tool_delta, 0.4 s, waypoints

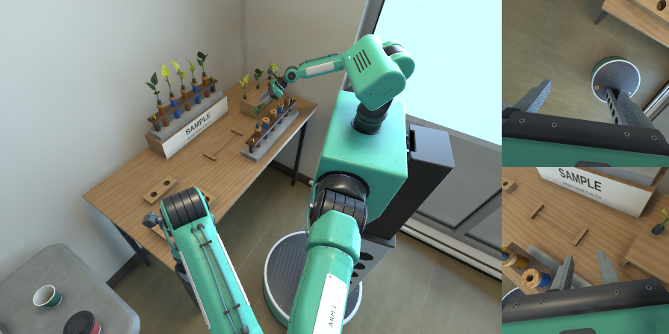R 60 813 1192, -70 70 -9, -13 1 99, 38. L -123 629 266, 0 100 0, 35 0 94, 110. Base. Camera 1852, 0 75 66, 100 0 0

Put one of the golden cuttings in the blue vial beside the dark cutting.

R491650558459500540500 L500500500500500500500 B500500500
